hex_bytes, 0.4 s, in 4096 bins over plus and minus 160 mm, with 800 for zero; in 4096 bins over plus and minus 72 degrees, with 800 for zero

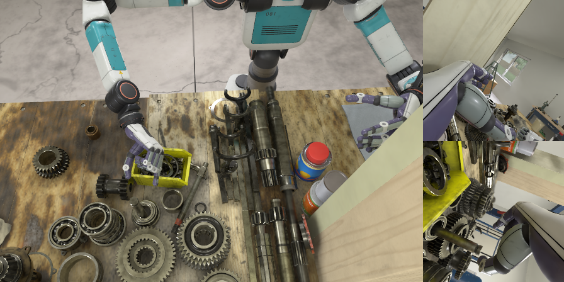R -181 773 318, -24 40 -89, 97 2 -26, 36, tips 15 10 122, 15 85 123, 7 36 87, -9 31 78, -18 32 70. L 306 553 365, -99 10 5, 7 25 96, 93, tips 15 10 122, 21 -103 119, 4 -105 123, -13 -106 119, -28 -102 98. Camera 937, 0 88 48, 100 0 0

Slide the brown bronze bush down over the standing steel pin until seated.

7FF80D7F58008008009E580080080080080080080080080080080080080080080080180A7F2800800800000800800800800800800800800800800800800800800800
